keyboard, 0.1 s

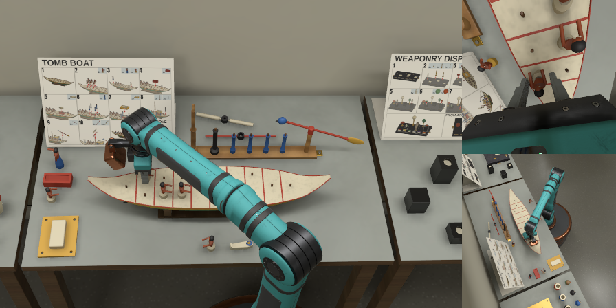R -183 1577 1078, 1 100 1, 4 1 -100, 42. Camera 1696, 4 81 59, 100 -5 0

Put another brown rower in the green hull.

> r13
